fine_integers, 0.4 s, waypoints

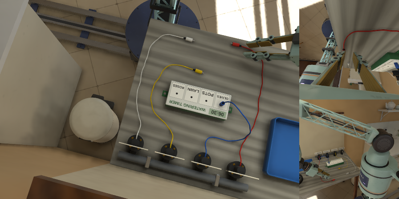R 400 -294 66, -69 6 -73, -9 -100 0, 34. Base. Camera 114 -778 1036, -5 19 -98, 97 25 0
40032,-29391,6628,-28826,1321,11502,3356,0,0,0

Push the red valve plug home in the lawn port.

40848,-25768,5409,-27371,-186,15635,3355,-12,3,0
